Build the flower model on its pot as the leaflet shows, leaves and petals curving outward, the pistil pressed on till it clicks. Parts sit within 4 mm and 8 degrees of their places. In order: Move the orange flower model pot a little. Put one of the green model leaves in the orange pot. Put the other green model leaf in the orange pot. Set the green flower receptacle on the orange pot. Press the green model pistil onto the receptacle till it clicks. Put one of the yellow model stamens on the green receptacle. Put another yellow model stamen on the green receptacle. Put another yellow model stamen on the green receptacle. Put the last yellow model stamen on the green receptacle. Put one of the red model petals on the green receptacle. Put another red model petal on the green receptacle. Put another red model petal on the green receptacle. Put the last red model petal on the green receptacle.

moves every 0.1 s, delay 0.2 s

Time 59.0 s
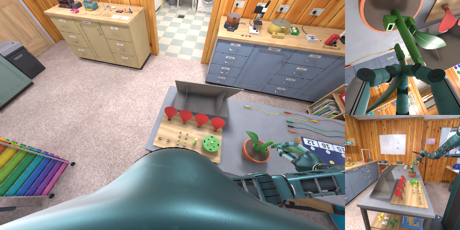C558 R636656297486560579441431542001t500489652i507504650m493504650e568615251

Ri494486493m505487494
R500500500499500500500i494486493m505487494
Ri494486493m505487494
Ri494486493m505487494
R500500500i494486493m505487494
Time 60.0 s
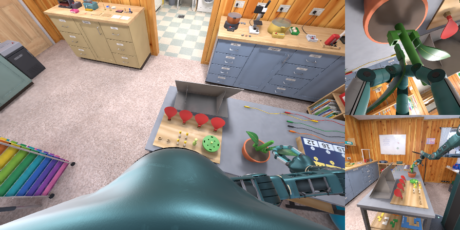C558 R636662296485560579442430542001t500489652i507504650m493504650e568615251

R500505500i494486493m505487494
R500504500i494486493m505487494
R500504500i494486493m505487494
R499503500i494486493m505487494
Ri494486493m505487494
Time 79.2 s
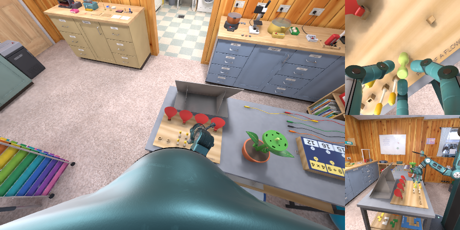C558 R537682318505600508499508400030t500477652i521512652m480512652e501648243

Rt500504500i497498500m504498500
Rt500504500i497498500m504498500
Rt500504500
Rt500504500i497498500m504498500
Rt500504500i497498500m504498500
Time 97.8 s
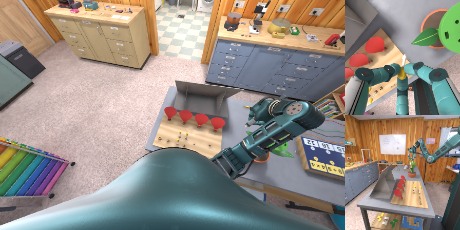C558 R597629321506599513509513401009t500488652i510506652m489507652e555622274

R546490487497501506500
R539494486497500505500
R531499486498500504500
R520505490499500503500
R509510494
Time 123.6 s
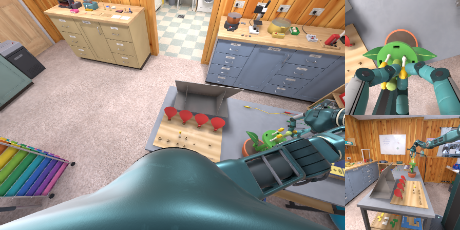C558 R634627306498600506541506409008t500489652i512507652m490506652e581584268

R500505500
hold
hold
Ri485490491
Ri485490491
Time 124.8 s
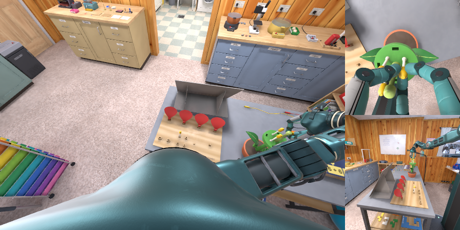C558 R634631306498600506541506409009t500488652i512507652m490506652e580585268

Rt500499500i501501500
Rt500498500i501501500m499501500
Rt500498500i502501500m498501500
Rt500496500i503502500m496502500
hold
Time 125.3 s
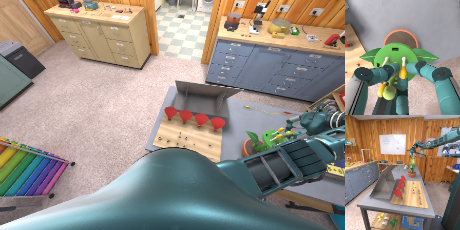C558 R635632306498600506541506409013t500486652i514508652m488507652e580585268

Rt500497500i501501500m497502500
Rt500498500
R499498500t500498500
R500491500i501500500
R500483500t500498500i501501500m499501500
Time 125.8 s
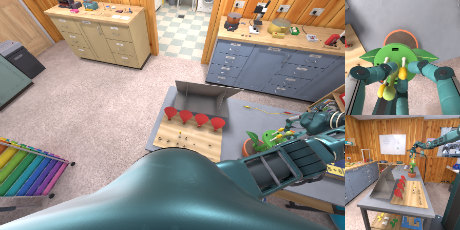C558 R635632306498600506541506409022t500481652i517510652m483510652e580586268

R500475500
R499471502
R494475513499503500500
R488487526498505500500
R478505534497506499500
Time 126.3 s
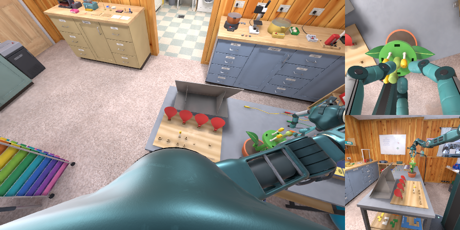C558 R634620308499600505540505408024t500479652i518510652m482510652e581581270

R470519536498507499500
R463528533499507500500
R461527527500506500500
R458526522501505499500
R455525520501505499500
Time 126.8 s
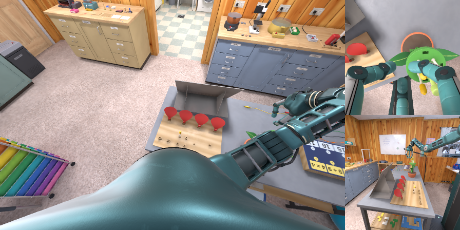C558 R618629324500600502529502404024t500479652i518510652m482510652e570599279

R453525517501505500500
R452523515502504501500
R451522513503504501500
R451521510503504501500
R449520507503504501500
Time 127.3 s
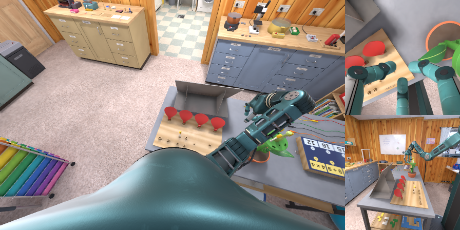C558 R594641333501600506521505402024t500479652i518510652m482510652e552621280

R449518505503503501500
R448518503503503501500
R448517502504503501500
R447516500504503502500
R447515498504503502500
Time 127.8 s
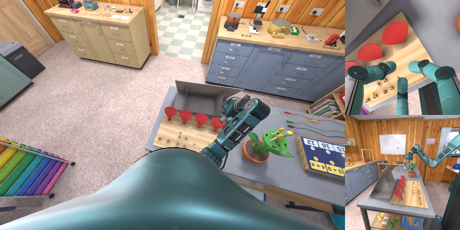C558 R567651336501599512515511402025t500479652i518510652m482510652e532636275

R447514497505502502500
R446514496505502503500
R447514494505502503500
R448514493505502503500
R449514493506501503500
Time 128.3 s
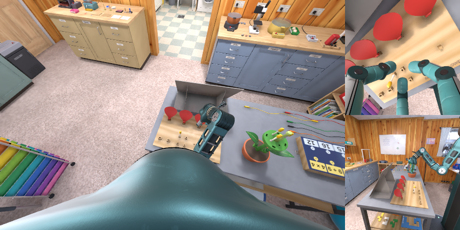C558 R539658334498598520510520403025t500479652i518510652m482510652e513645262

R452515493506501504500
R459518493505501503500
R466520495504501503500
R478522497
R488522499
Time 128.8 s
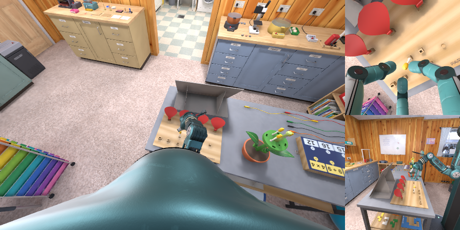C558 R518665331494596528507529404025t500479652i518510652m482510652e502648247

R496514500501500501500
hold
hold
hold
R500507499
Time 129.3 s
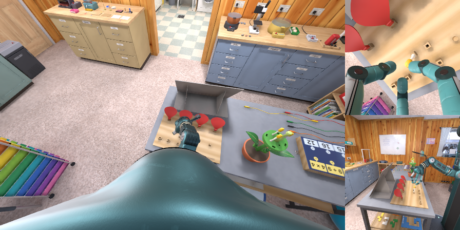C558 R513672331492595530506531405025t500479652i518510652m482510652e499648238

R500515499
R500520499
R500520500
R500517500
R500512500
R500507500
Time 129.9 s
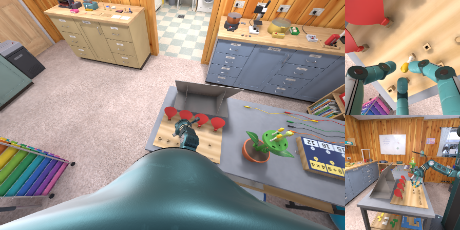C558 R513680330492595530506530405025t500479652i518510652m482510652e498647236

hold
hold
Rt500502500i498499500m502499500
Rt500504500i496498500m504498500
Rt500504500m504498500
Rt500504500i496498500m504497500
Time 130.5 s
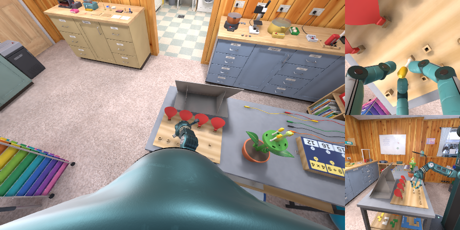C558 R513683331492595530506531405024t500480652i517510652m483510652e498647235

Rt500504500i496498500m504497500
Rt500504500i496498500m504497500
Rt500502500i498499500m502499500
Rt500504498i494497497m506496496
Rt500509495i488493492m512493492
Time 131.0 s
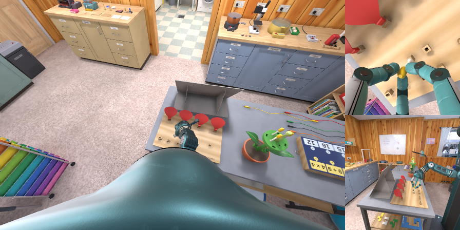C558 R513683331492595530506531405012t500486653i513507653m488507653e498647235

Rt500512493i484490489m517490489
R500499500m516491490
R500497500i485491491
R500494500
R500490501
R500488501
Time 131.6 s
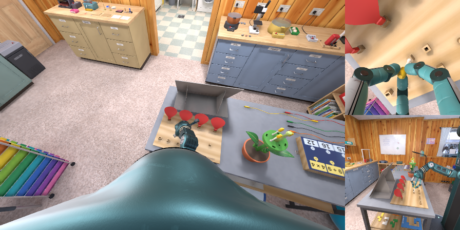C558 R513682330492595530506530405009t500487651i511506652m489506652e498647235

R500487500
R500486500
R500488500
R500490500
hold
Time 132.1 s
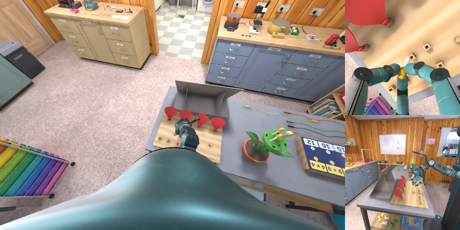C558 R513676331492595530506531405009t500487651i511507652m489506652e499647237

R500498500
hold
hold
R502492499
R505483498
R512476494500501500500
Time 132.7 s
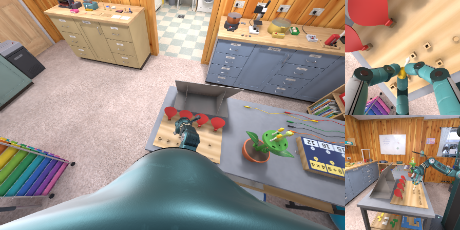C558 R513674330492595530506530405009t500487651i511507652m489506652e499647238

R519474491499503500500
R528472487499504500500
R534471484499505500500
R540471481499506500500
R544471481499507500500
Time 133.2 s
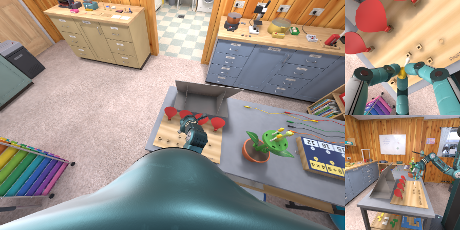C558 R523660326493595530502530405009t500487651i511507652m489506652e501648244

R547472480499507500500
R548474480498507500500
R549475481498508500500
R549476482498509500500
R550477482498509500500
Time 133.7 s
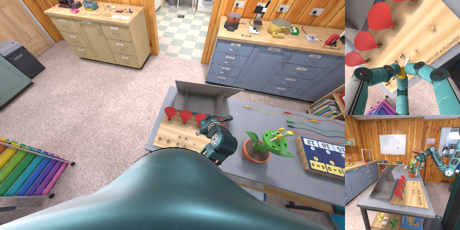C558 R544647317496595530491530405009t500487651i511507652m489506652e511647253

R550478482498509500500
R551478482499509500500
R551479483499509500500
R552480484499510500500
R552481486498510500500
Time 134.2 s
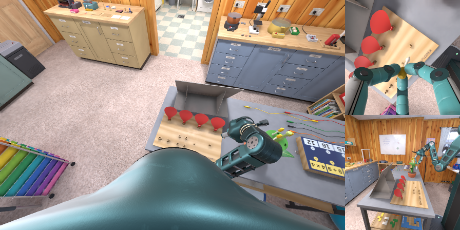C558 R570635307500596528476527407009t500487651i511507652m489506652e533640259

R553482487498511500500
R553484488499511500500
R554485489499512499500
R554486491498513499500
R552489494498513499500
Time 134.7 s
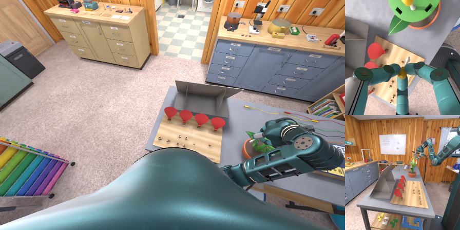C558 R600625299504597525457525413009t500487651i511507652m489506652e555627259

R548492497499513500500
R542498500499512499500
R534503503499510499500
R521510504499506499500
R510514503499503499500
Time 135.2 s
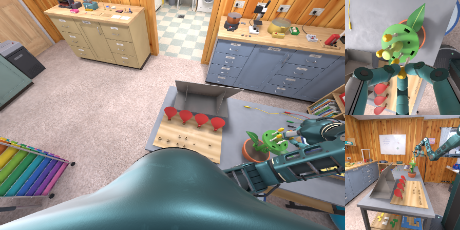C558 R623621297508597522440522423009t500487651i511507652m489506652e565617260

R502512502
R499504501500501499500t500509495i484492490m516492490
R499500500
Ri484492490m516492490
Ri484492491m516492491
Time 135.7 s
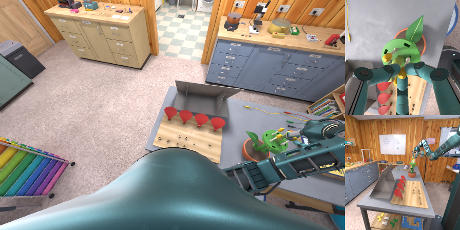C558 R629625298510597520436522427009t500487651i511506652m489506652e565617261

R500502500i484492491m516492491
R499503500i484492491m516492491
R499504500m516492491
R499504500i484492490m516492490
R500505500i484492490m516492490
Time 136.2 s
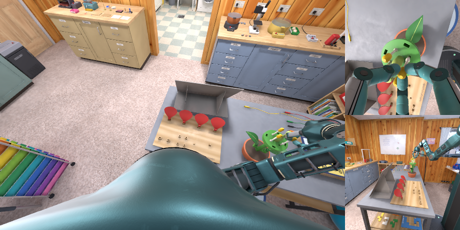C558 R629626298510597520436522427009t500487651i511507652m489506652e564618261

R500505500i484492490m516492490
R500505500m516492491
R500504500m516492491
R500503500m516492491
Rm516492491
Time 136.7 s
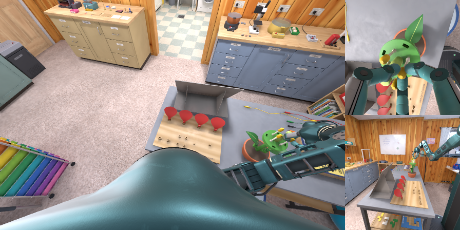C558 R629629298510597520436522427009t500487651i511506652m489506652e563619260

Rm516492491
Rm516492491
Ri484492490m516492490
R499502500i484492490m516492490
R499504500i484492490m516492490
R500505500t500509496m516492491
R500505500t500507497i488494493m512494493
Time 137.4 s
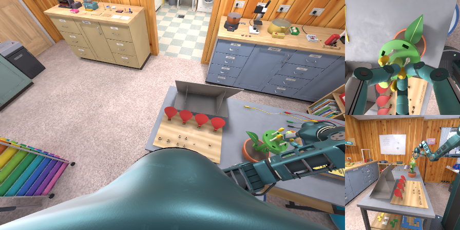C558 R629630298510597520436522427009t500487651i511506652m489506652e562620260

Rt500502499i496498498m504498498
Rt500499500i501500500m499500500
R500500500t500499500
Rt500498500i501501500m499501500
Rt500498500i502501500m498501500
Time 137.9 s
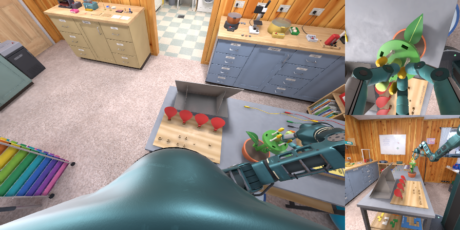C558 R629632298510597520436522427013t500485652i513507652m488507652e562621260

Rt500497500i502501500m498501500
Rt500499500i502501500m498501500
Rt500499500i502501500m497502500
Rt500498500i502501500
R500499500t500498501
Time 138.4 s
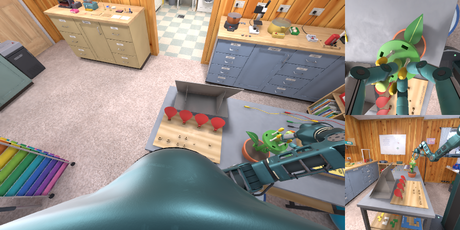C558 R629632298510597520436522427018t500483652i515509652m486508652e562621260

R500492500
R500483500t500496500i503502500m497502500
R499473501t500491500i508505500m492505500
R495470503500499499500t500486500i512507500m488507500
R481478511501497499500t500484500i515509500m485509500
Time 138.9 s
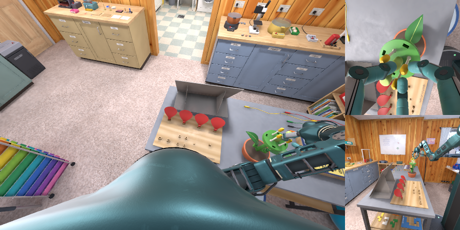C558 R629627298510597520436522427025t500479652i518510652m482510652e563619260

R467490520502495498500t500483500i516509500m484509500
R457503526503494498500t500483500i516509500m484509500
R453509529503493497500t500485500i514508500m486508500
R453515529503493497500
R455518528503493498500
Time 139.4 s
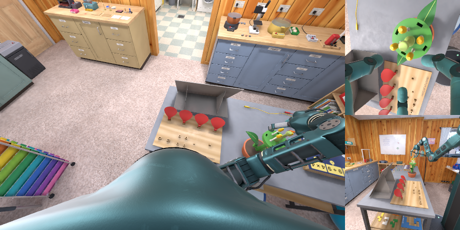C558 R612621308513596525443528423081t500451652i542524652m458524652e558623266

R456522527504493498500
R457524527504493498500
R458526526503493498500
R459528526503493498500
R460530526503494498500
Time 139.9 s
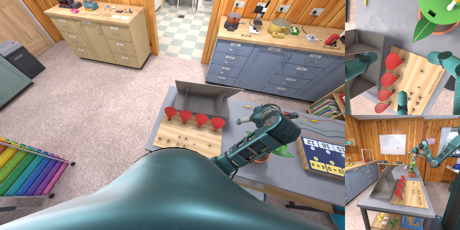C558 R590633322514594532455535418090t500447652i546527652m454527652e538636268

R461531525503494497500
R462533524503494497500
R462535524504494498500
R464536524503495498500
R465537523503495498500
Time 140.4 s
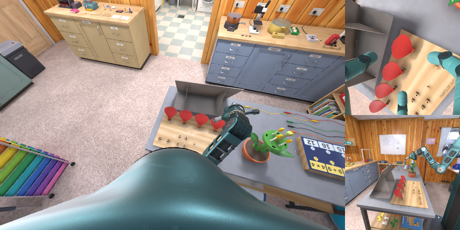C558 R571647334515592537464540416091t500447652i546527652m454527652e522643263

R467537522503495498500
R469537521503495498500
R474534519503495498500
R478532516502496499500
R485527514502498499500
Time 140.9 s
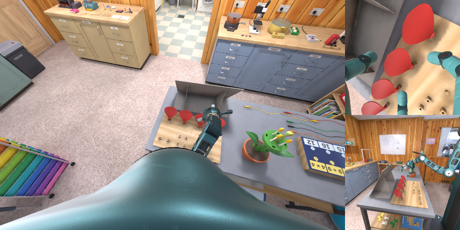C558 R554666346514589543474545415091t500447652i546527652m454527652e509647255

R491522511
R496513507501499500500
hold
hold
hold
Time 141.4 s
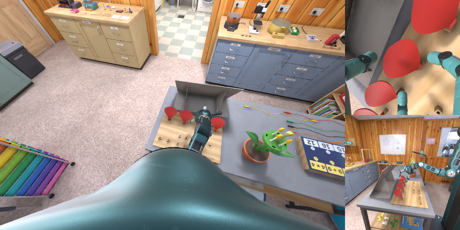C558 R548677352514588545477547415091t500447652i546527652m454527652e506647253

R502506503
R504512506500500501500
R504516508
R503516508
R502514507
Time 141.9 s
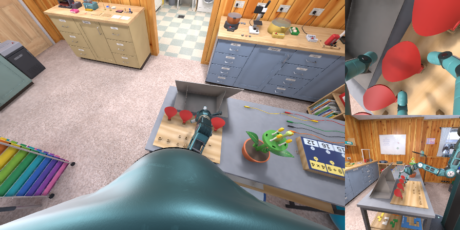C558 R549680353513588545477547415091t500447652i546527652m454527652e507647254

R501509505
R500504503
R500502500
hold
Rt500503500i497498500m503499500
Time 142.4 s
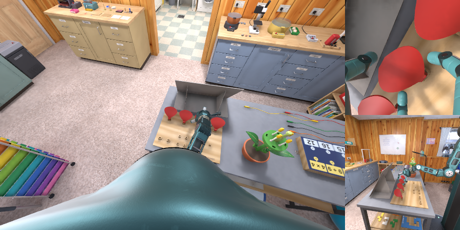C558 R550686356513588545477547415091t500447652i546527652m454527652e508647257

Rt500505500i495497500m504497500
Rt500505500
Rt500505500i496497500m504497500
Rt500505500i496498500m504498500
Rt500505500i496498500m504498500
Rt500505500i496498500m504498500
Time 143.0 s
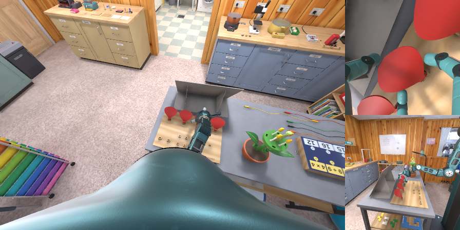C558 R550686356513588545477547415077t500454652i540523652m459524652e508647256

Rt500499500i496498500m504498500
Rt500503500
Rt500509498i490494498m510494498
Rt500515497i484491496m516491496
Ri483490496m517490496
